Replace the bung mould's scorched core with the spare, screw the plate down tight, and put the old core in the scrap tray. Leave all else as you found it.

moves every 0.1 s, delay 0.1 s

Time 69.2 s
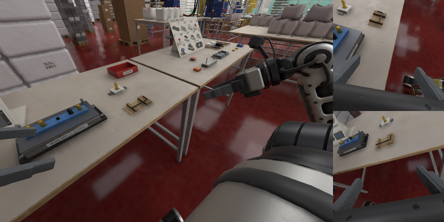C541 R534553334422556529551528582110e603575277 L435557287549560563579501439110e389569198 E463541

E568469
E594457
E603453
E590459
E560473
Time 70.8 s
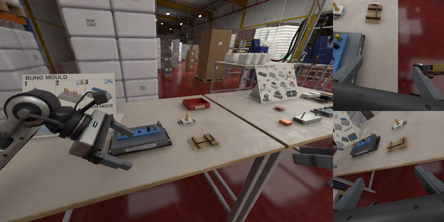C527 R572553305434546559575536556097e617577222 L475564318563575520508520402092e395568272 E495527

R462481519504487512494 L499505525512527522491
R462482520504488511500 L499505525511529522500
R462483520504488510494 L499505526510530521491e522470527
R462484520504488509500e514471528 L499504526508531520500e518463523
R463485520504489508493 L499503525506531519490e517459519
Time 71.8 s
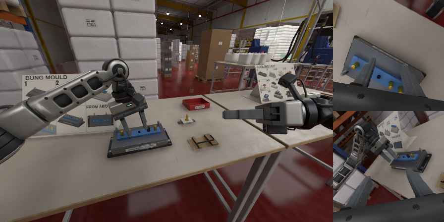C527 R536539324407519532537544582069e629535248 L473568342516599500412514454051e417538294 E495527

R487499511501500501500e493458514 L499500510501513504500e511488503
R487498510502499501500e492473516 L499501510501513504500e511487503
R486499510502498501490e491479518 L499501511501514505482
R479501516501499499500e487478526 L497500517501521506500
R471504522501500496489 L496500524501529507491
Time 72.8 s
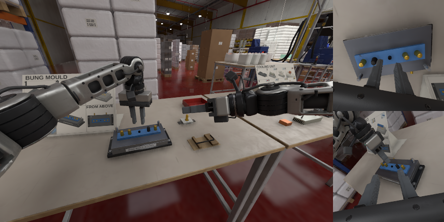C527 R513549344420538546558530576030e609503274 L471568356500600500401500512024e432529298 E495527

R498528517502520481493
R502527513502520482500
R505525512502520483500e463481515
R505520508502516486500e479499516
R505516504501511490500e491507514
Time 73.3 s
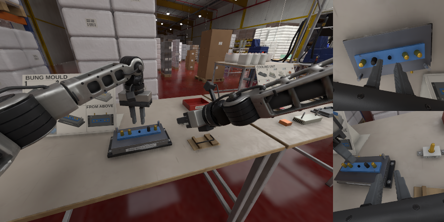C527 R514562351455556570585504552023e590491282 L471568356500600500401500512024e432529298 E495527

R503508502500505495500e497506508
R501502500500502498497e500502503
R500500500
hold
hold
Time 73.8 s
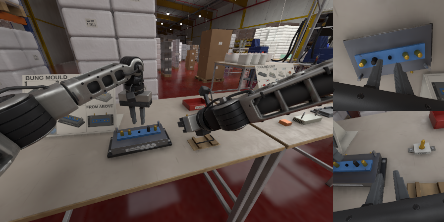C527 R514565351461557572588500547020e589493285 L471568356500600500401500512024e432529298 E495527

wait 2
R501498501
R503495502501500501500
R507491504502500503500e506500494
R511487506503500504500e510498490
R514483508504501505500e513498487
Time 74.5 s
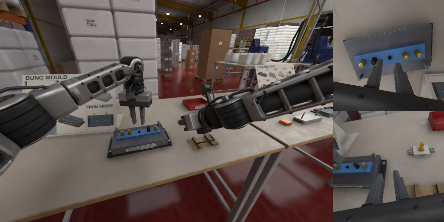C527 R516562353460555573588501547020e592492282 L471568356500600500401500512024e432529298 E495527

R517478508505501506500e516498484
R522475508506501507500e519499480
R525473507506500508500e522500477 L500500500
R527473504506500509500e524503475
R529473501505499509500e526506472
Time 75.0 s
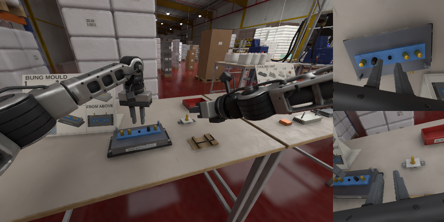C527 R527549357454542578588508547020e603492271 L471568356500600500401500512024e432529298 E495527

R531475497504498509500e527510470
R532478494504498509500e527514469
R530484491502497509500e527519470
R528490488500496508500e526524471
R526497485499496507500
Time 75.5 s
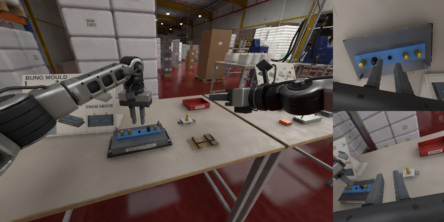C527 R544538354445528578583520552020e617501255 L470568356500600500401500512024e432529298 E495527

R521505483497495507500
R515512482495494506500e521539480
R510519483494493505500e519545485
R506528482492493503500e516552490
R498532484491493502500e510550498
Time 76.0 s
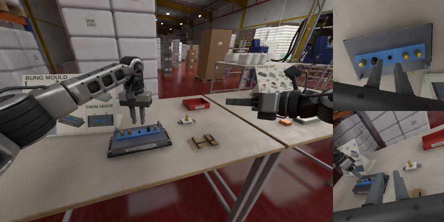C527 R553543345434527570574533558020e628523245 L470568356500600500401500512024e432529298 E495527

R490533488490493500500e506546505
R485535491490493497500e502546512
R481535494490494495500e498542518
R477533497491495493500e493538524
R473529500493496492500e489534529
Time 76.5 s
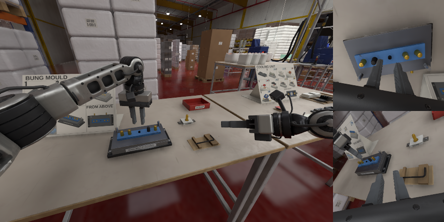C527 R546561339427541555569541560020e627546253 L470568356500600500401500512024e431529298 E495527

R473526503494498490500e487528531
R473521506497500489500e484522533
R473515508499501489500e482517534
R474510510500502489500e481511534
R477504512502504488500e479507534
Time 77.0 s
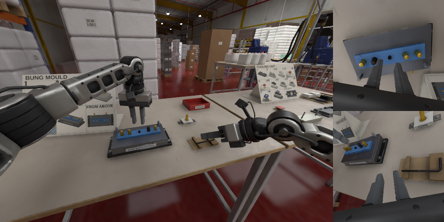C527 R531573342436558550574532559020e618557270 L471568356500600500401500512024e432529298 E495527

R478499512505505489500e480503531
R479495512506505491500e480499529
R482492512507505492500e481496526
R484490511507505493500e482495523
R486489509507505495500e482494520
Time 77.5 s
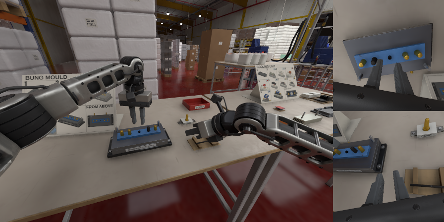C527 R520571348452563561583512554020e608556285 L471568356500600500401500512024e432529298 E495527

R488488508507505496500e486494516
R490489506506504497500e488494513
R492491504505503498500e490495510
R495494503504502498500e493495507
R498497502
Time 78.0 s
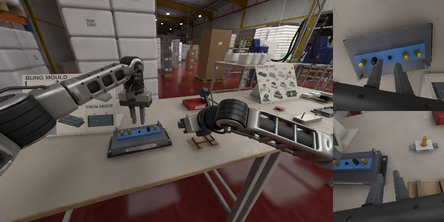C527 R514566352460558571588501548020e602553292 L471568356500600500401500512024e432529298 E495527

hold
hold
L500501500500500500497
L499507501
L498513501
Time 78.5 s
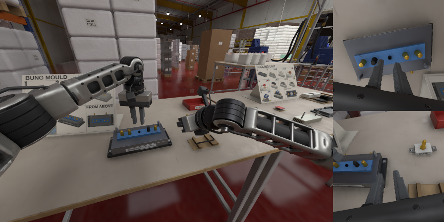C527 R514565352461557572588500548020e601553292 L470569356500600500401500512021e431530298 E495527

R499500500 L498518502
L498520501500500500497
L499518501
L500514500
L500510500
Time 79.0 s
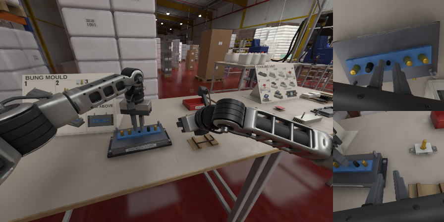C527 R514565352461557572588500548020e601553292 L470578357500600500401500512018e430535298 E495527

L500506500
L500502500
L500501500
L500500500500500500482
hold
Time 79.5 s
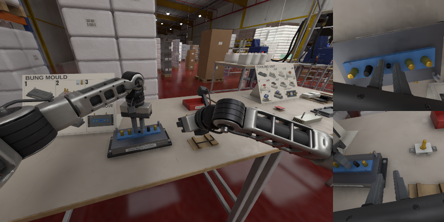C527 R514565352461557572588500548020e601553292 L470580357500600500401500512009e430536298 E495527

L500500500
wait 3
L500500501500475500500
L500499501500451500500
L500499500500442500500
L500499500500441500500
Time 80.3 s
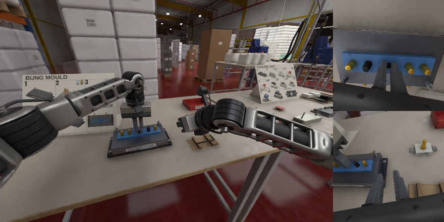C527 R514565352461557572588500548020e601553292 L470580357500600500406500467009e430536298 E495527

L500499500500441500500
L500499500500441500500
L500499501500440500500
L500499501500440500500
L500499501501441500500
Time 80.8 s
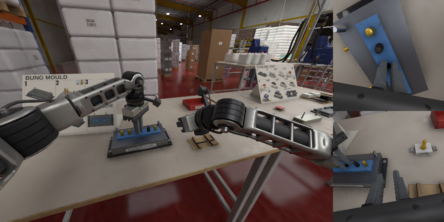C527 R514565352461557572588500548020e601553292 L470580357500600499487499401009e430536298 E495527

L500499501501441500500
L500500501501440500500e500505501
L500500501500440500500
L500500501500441500500
L500500501501441500500
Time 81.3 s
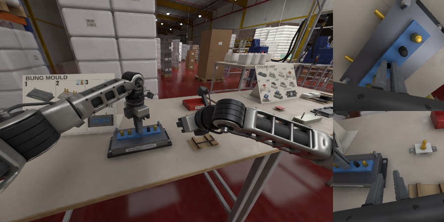C527 R513565352461557572588500548020e601553292 L470580357500600499582500443009e430538298 E495527

L500500501501441500500
L500500501500440500500
L500500501500440500500
L500500501500440500500
L500500501500441500500
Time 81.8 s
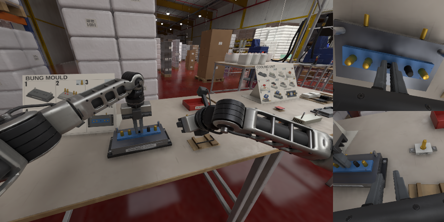C527 R514565352461557572588500548020e601553292 L470580357500600500588500548009e430539298 E495527

L499500501500441500500
L499500501500441500500
L499500501500440500500
R500500500 L499500501500440500500
L499500501500445500500
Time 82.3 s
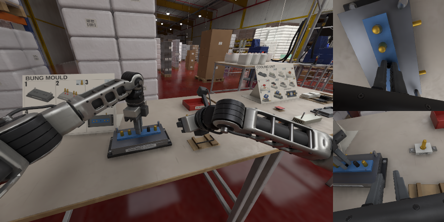C527 R514565352461557572588500548020e601553292 L470580357500600500497500600009e431540298 E495527

L499500501500465501500
hold
L499500501500498500500
hold
L499500501500504500510
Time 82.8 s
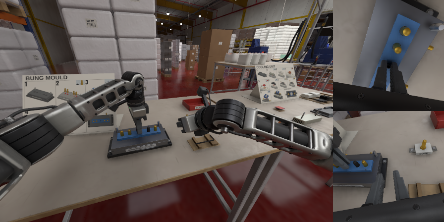C527 R514565352461557572588500548020e601553292 L470580357500600500457500590008e431540298 E495527

L499500501500525500509
L499500501501548500500e500500501
L500500500501558500500
L500500499500560500500
L500500500500560500500
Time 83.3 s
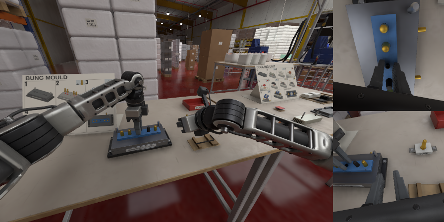C527 R514565352461557572588500548020e601553292 L470580357500600500523500597017e431540298 E495527

L500500500501560500500
L500500500501560500500
L500500500500560501500
L500500500500560501500
L501500500500560500500
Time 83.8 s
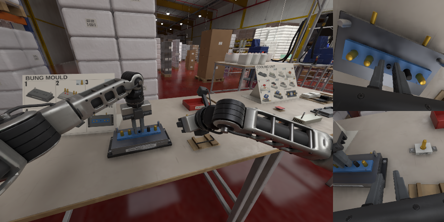C527 R514565352461557572588500548020e601553292 L469580357499600500598501522017e430538298 E495527

L500500500500560499500
L500500500500560500500
L500500500500560500500
L500500500500560500500
L500500500500560500500
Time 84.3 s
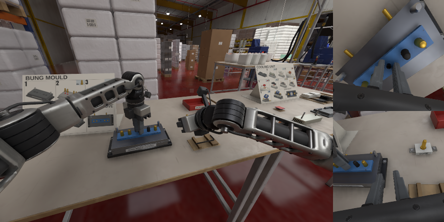C527 R514565352461557572588500548020e601553292 L470580357500600500563500422017e430537298 E495527

L500500500500560500500
L500500500500560500500
L500500500500560500500
L500500500500560500500
L500500500500560500500
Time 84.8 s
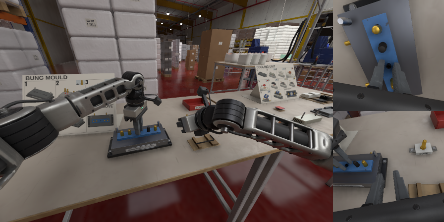C527 R514565352461557572588500548020e601553292 L470580357500600500458500409017e430536298 E495527

L500500500500560500500
L500500500500552500482
L500500500500511500500
L500499500500467500500e501505500
L500499500500444500500
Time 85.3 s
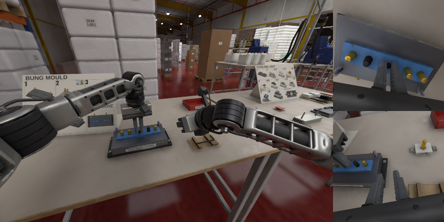C527 R514565352461557572588500548020e601554292 L470580357500600500413500451009e430536298 E495527

L500499500500440499500
L500499500500440500500
L500499501500440500500
L500500501500440500500
L500500501501440500500
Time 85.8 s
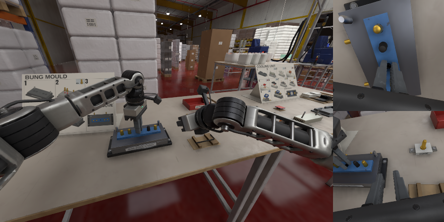C527 R514564352461557572588500548020e601553292 L470579357500600499504499400009e430536298 E495527

L500500501501440500500
L500500501500439500500
L500500501500439500500
L500500501500440500500
L500500501501440500500
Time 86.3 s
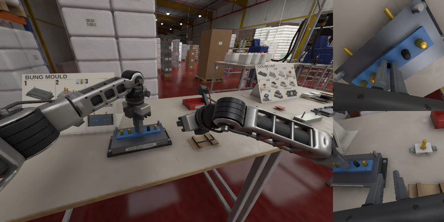C527 R514564352461557572588500548020e601553292 L470579357500600499592500460009e430537298 E495527

L500500501501440500500
L500500501500440500500
L500500501500440500500
Re500500499 L500500501500440500500e502505500
L499500501500440500500
